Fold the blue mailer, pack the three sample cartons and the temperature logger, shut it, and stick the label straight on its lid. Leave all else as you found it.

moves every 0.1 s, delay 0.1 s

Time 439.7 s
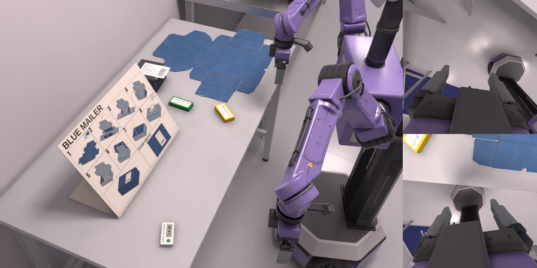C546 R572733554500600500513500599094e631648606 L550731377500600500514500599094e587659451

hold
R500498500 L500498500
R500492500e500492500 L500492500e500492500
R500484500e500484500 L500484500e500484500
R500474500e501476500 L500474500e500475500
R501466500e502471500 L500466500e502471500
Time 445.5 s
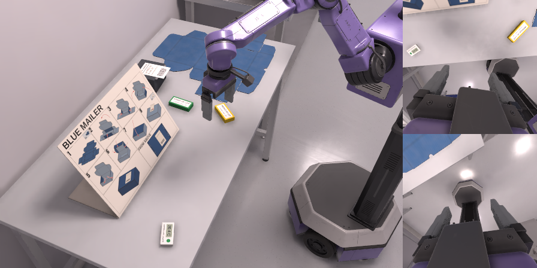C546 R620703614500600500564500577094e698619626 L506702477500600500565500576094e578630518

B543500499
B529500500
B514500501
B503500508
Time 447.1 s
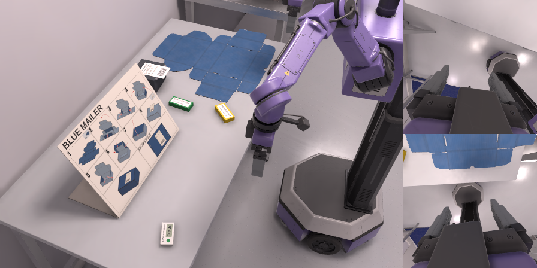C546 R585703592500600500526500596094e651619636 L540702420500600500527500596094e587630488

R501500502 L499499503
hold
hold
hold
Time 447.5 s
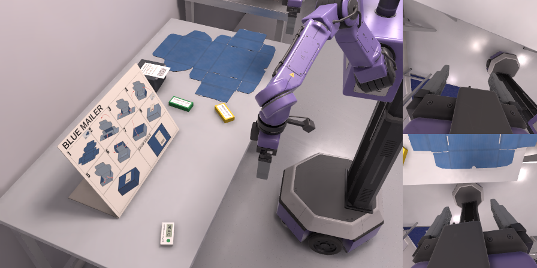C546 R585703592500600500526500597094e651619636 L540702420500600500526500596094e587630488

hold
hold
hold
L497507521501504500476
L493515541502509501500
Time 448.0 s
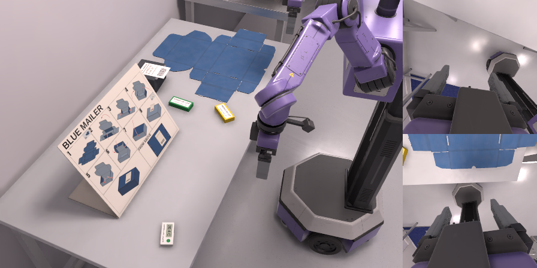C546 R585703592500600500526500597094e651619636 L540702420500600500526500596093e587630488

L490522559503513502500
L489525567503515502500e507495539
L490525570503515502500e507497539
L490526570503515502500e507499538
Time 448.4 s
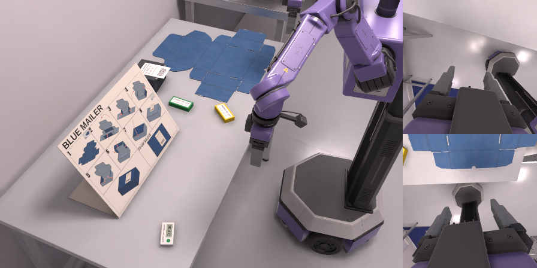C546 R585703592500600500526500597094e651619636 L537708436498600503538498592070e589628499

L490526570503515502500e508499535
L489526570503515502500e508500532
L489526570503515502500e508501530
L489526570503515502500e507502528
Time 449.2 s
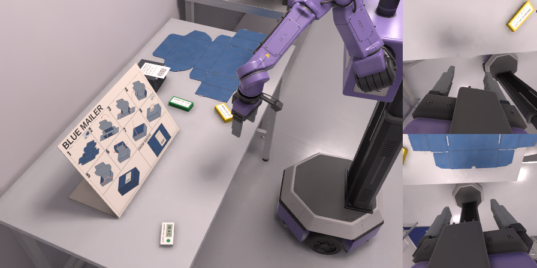C546 R585703592500600500526500597094e651619636 L531724478496599509565496576070e593629517

L489526570503515503500e504498502
L489525570503515504500e501500502
L489526570503515504500e498501498
L488526570503515504500e494504500
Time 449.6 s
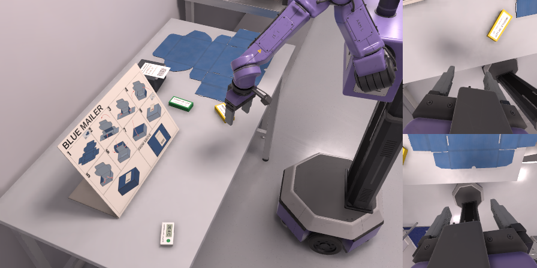C546 R585703592500600500526500597094e651619636 L528732499494599513576496565070e594629518

L488526571503515504500e491506498
L488525571503515504500e488509503
L488525571503515504500e486512503
L489524567503514504500e485513505
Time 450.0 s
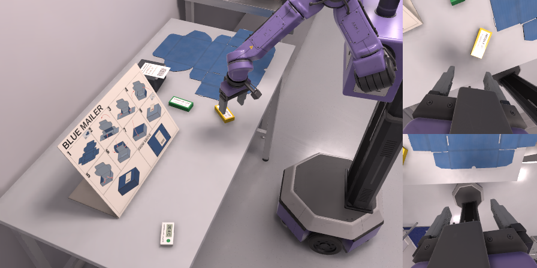C546 R585703592500600500526500597094e651619636 L524740520493599516585498552070e591632519

L492518550502510504500e488511503
L495510530502506503500e493506501
hold
hold
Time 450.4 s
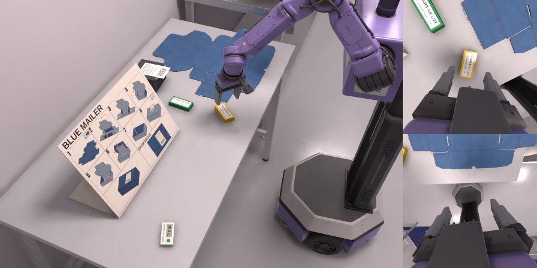C546 R585703593500600500526500597094e651619636 L522745535492598518590500543070e588634520

hold
hold
L499513499
L499527497
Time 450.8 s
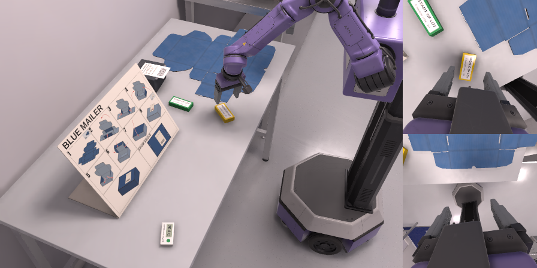C546 R585703592500600500526500597094e651619636 L522745536491598519591500542070e588634520

L499539495500501500500
L499543495500501500492
L499539496
L500532498
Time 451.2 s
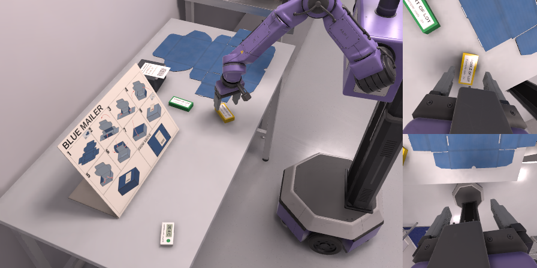C546 R585703592500600500526500597094e651619636 L522756534492598519591500541062e581640519

L500521499
hold
hold
hold
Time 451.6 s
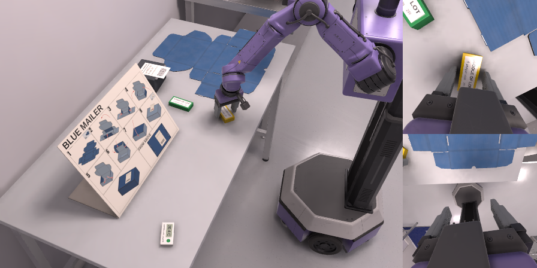C546 R585703592500600500526500597094e651619636 L521763534491598519591500541062e578643518

hold
L500500500500500500474
hold
hold
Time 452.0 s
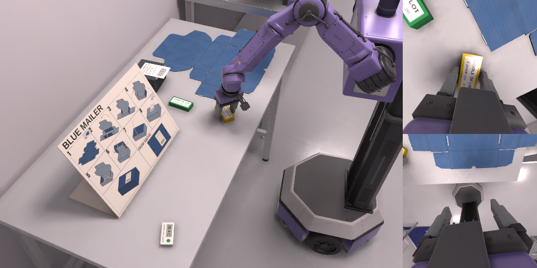C546 R585703592500600500526500597094e651619636 L521763534491598519591500541041e578643518

hold
hold
L500500500500500500494
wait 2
L500499500
L500493500
L500485500
L500468500e517483505
L501453500
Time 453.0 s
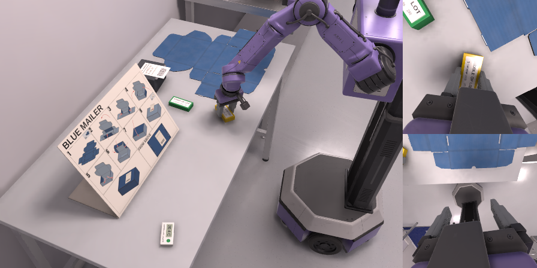C546 R585703592500600500526500597094e651619636 L521761534491598519591500541041e580641518

L500440500
L500437500
L500452500
L501471499
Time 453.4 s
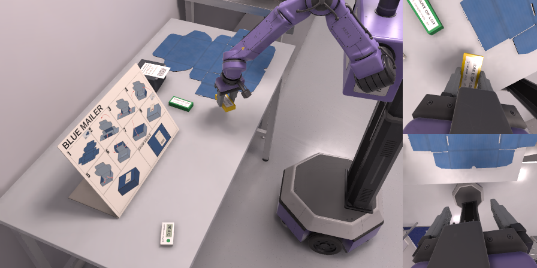C546 R585703592500600500526500597094e651619636 L521744534491598519591500541041e589633519

hold
hold
L500499500
hold
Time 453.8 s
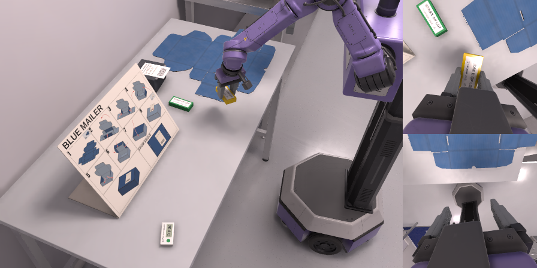C546 R585703592500600500526500597094e651619636 L521739534491598519591500541041e590631518

L498501498
L488507488
L475514476
L465519466e468522485
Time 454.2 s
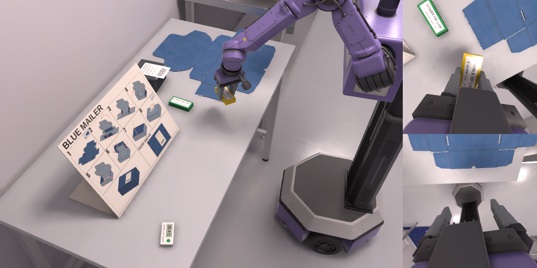C546 R586703593500600500526500597094e651619636 L519740532492598519591500541041e588633517

L460522461500499500500
L459525460
L461528462
L469537469
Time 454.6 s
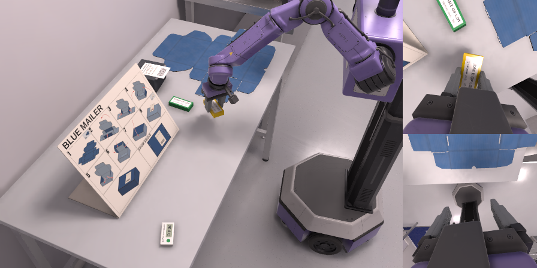C546 R585703592500600500526500597094e651619636 L507747520492598519591499542041e577641511

L477545477
L487543487
L493535494
L498521498
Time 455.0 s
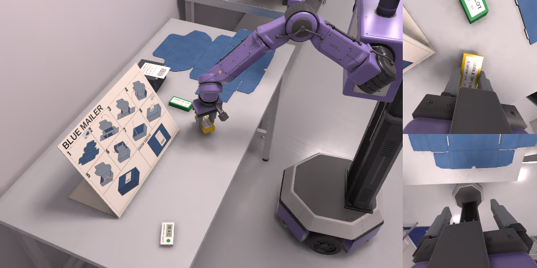C546 R585703592500600500526500597094e651619636 L501760515492598519591499542041e569651507

hold
hold
hold
hold
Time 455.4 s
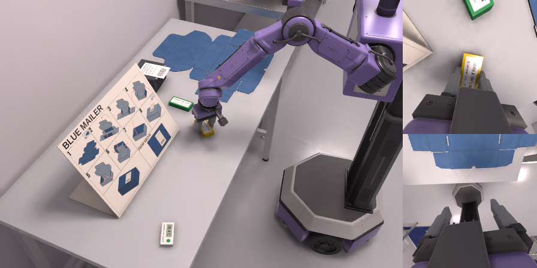C546 R585703592500600500526500597094e651619636 L501763514491598519591500542041e568653507

R490509517500504501460e491508516 L500500500500500500517
R480518534501508502460e482517533 L500497501
R471527549501512502460e475526545 L500480503
R466532557501514503460e477527541 L498462508
R465533559501515503460e481523532 L495457523499501502500
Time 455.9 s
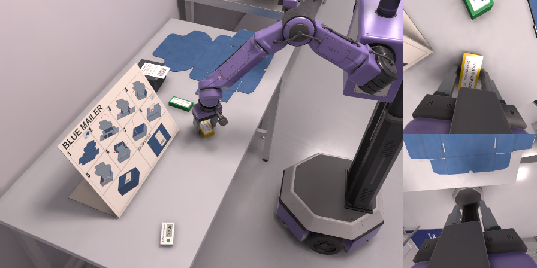C546 R580708601499600501533500594032e645625646 L501760515491598519591500542058e570650507

R466533558502515504482e484519523 L493463540499503504500
R466532558502515504500 L490478555499504505500
R466532559502515504500 L488490565498505506460
R464533560501515504500 L486498569498505506460e506514540
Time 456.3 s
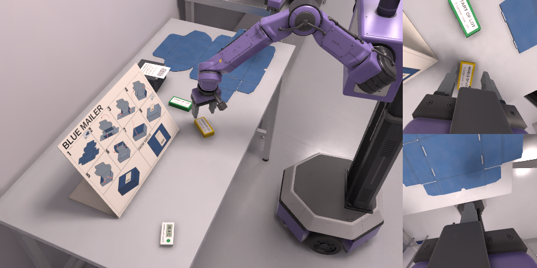C546 R570718619496600502547500588000e640630653 L499750526488598518592504540058e574648515

R464532560501515504500 L486502571498505507460
R465532559501515504500e480521513 L487502571498505507482
R465532559501515504500e480522513 L487502571499505507500e500522526
R466532559501515505500e479525513 L488502571499505507500e497524518
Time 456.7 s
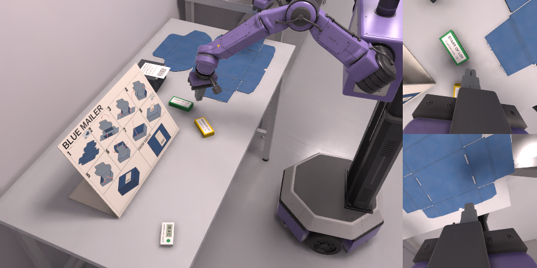C546 R559728636493600503560501580000e634636657 L495750547482597517593511535000e575654527

R465532559501515505500e478526511 L487502571499505507500e493526513
R465532559501515505500e477528510 L487502571498505507500e492532513
R465532559501515504500e476530509 L487501568498505507500e492536513
R465532559501515505500e475533509 L490501550e494530510
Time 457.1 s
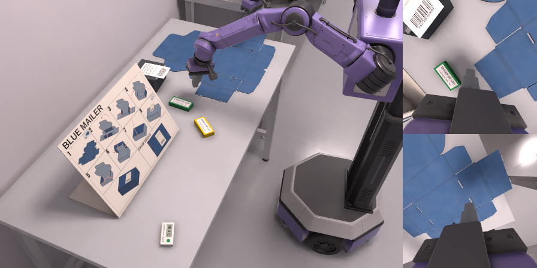C546 R549737653490599505572504570000e627644660 L491751568477596516594518529000e573663531

R465532559501515505500 L493500529e496520506
R465531559500515505500 Le499509503
R466529556500514505500
R475521542500510504500 L500500501500500501500
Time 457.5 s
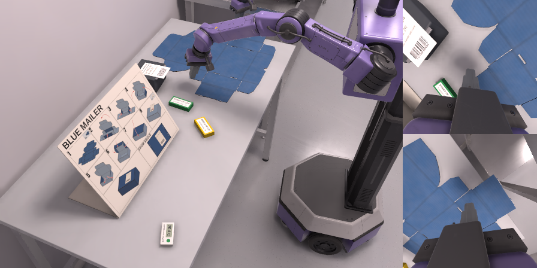C546 R538747671487599507581507558000e619656663 L489751578474595515594521527000e572668532

R485513526
hold
hold
hold
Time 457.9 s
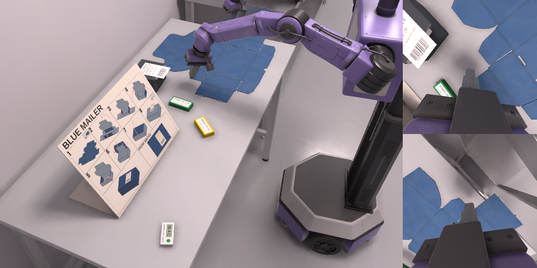C546 R534752679485599508585509552000e617661663 L489751578473595515594522527000e572667533

hold
hold
hold
R499513500 L500513500
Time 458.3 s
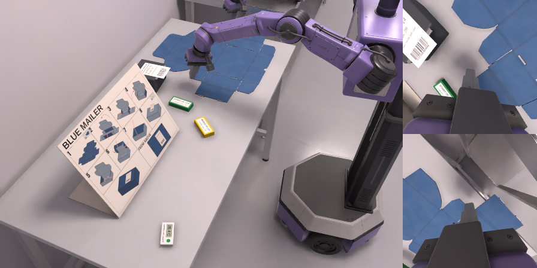C546 R533752680485599508585509552000e616661663 L489751578473595515594522527000e572667533

R499525500 L500525500
R499535500 L499535500
R499536501 L498535501
R499530500 L499530501
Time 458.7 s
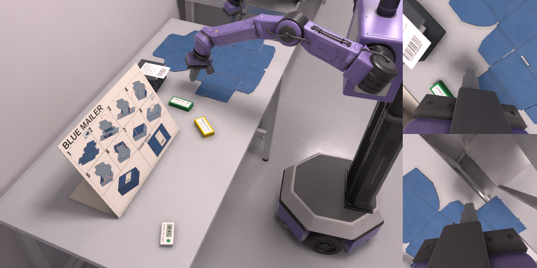C546 R533758680485599508585509552000e614665662 L489758578474595515594522527000e571673533

R500523500 L500523500
L501514500
hold
R501506500
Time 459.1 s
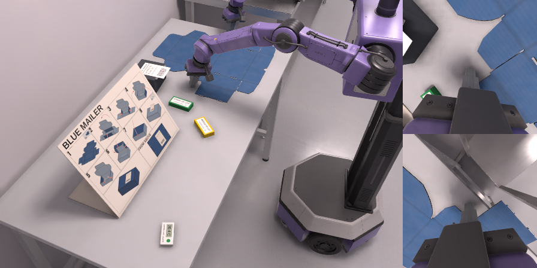C546 R533764680484598508585509552000e612668662 L488764578473595516594522527000e570677533

hold
R501506500500501499500
hold
hold
hold
